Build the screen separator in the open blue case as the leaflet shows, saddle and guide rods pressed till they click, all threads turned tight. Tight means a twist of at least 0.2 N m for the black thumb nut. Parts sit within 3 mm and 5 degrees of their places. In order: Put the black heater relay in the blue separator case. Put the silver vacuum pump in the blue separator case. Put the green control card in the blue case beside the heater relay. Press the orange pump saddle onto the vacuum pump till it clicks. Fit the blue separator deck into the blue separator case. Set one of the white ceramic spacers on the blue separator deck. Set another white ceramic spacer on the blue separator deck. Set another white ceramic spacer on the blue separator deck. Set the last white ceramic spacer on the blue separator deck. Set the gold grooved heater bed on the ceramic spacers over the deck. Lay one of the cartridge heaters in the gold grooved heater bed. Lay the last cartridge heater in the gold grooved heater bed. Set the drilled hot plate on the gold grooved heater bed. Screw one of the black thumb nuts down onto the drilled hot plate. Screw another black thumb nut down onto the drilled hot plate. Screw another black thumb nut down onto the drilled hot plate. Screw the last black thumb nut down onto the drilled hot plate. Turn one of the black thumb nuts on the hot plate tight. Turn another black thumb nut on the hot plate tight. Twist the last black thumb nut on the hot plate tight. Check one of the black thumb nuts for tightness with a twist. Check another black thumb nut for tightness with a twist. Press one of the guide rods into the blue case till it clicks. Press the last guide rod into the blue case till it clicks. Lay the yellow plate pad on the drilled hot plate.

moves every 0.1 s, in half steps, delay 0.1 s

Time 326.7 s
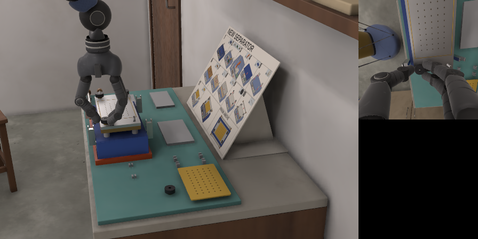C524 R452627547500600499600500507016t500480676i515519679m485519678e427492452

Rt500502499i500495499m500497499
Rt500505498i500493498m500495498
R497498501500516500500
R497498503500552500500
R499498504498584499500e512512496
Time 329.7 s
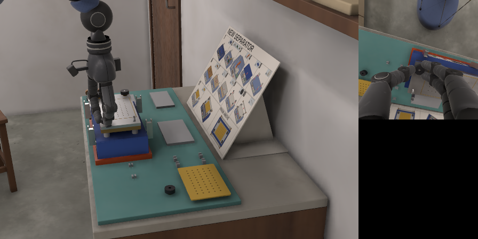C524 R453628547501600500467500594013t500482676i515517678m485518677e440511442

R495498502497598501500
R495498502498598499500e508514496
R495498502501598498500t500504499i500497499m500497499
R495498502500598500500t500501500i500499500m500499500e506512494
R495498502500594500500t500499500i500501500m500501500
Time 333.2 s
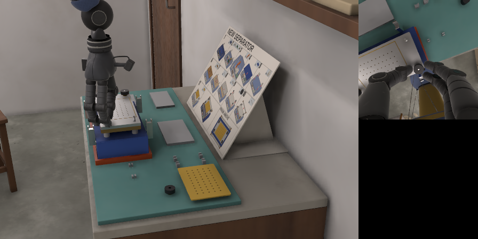C524 R453627548500600499486499401025t500475677i515523678m485523678e433500448

R496498501501402498500
R496498501501402498500
R496498501500402500500e490490503
R498496499500404500500
R496496499500402500500t500504500i500496500m500497501e489486502
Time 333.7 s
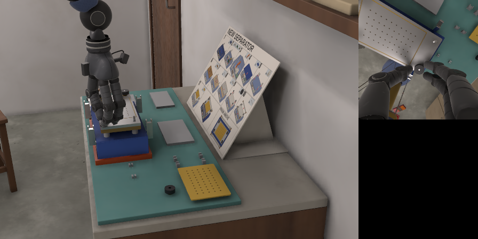C524 R452628548500600499568499427025t500475677i515523678m485523678e431496450

R496498501500402500500t500506500i500494500m500496501
R496498501500402500500m500495500e490488505
R496498501500420500500t500506500i500494500m500494500
R496496501500456500500t500501500i500499500m500494500
Rt500502499i500497499m500498499
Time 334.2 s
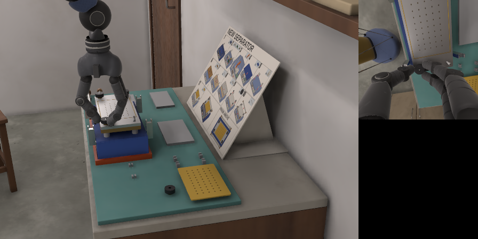C524 R452627547501600499600499502016t500480677i515519679m485519679e427492451

Rt500505498i500494498m500496498
Rt500509496i500492497m500494497
R497498501500520500500t500510496i500491496m500493497
R497498503500556500500m500493497e508510494
R499496504500586500500i500491497
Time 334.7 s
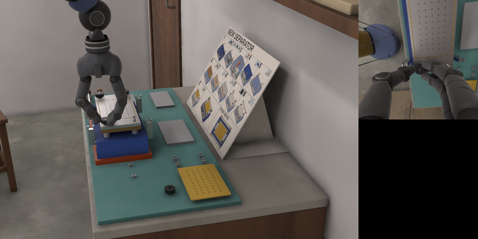C524 R452628547500600499600500503013t500482676i515518678m485518678e428492451

R499496504500596500500t500508497i500492497m500494498e513516492
R499496504500598500500t500509497
R499496504500598500500e513516492
R499496502500598500500
R499496502498598499500e511516493
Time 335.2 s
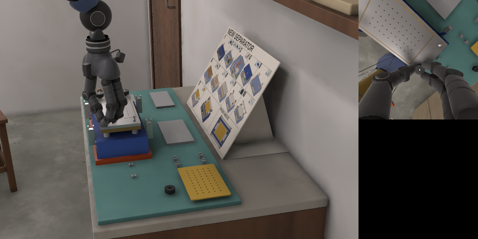C524 R452628548500600500570500428013t500482677i515517678m485517678e431496449

R499498502498598499500
R499496502498598499500e513516494
R500496500500598500500
R500498500500600500500e511516491
R500498500498600499500
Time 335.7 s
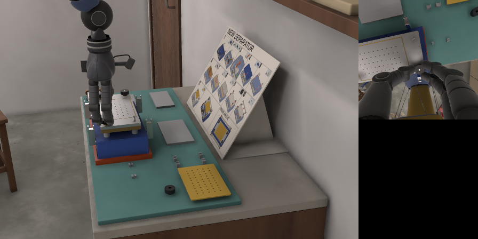C524 R453628548500600500488500401013t500482677i515517678m485517678e434500448

R498496499498598499500
R498498499498598499500e511518491
R499498497500598500500
R499496497500598500500e507514492
R499498497498598499500
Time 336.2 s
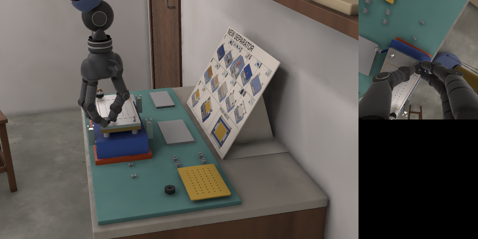C524 R453628548500600500415500448013t500482677i515517678m485517678e436504446

R496498499498598499500e508514494
R496498499500598500500
R497496497500598500500e508516490
R497498497497598501500
R494498498497598501500e510514495
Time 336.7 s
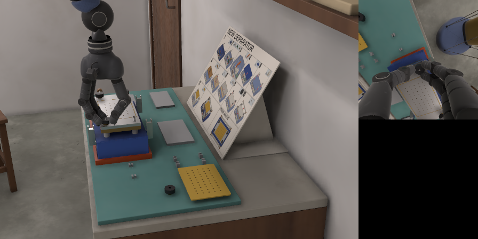C524 R453628547500600500406500534013t500482677i515517678m485517678e438507444

R494498498500598500500
R494498498500598500500e508516490
R494498500498598499500
R493498502498598499500e508514496
R493498502500598500500
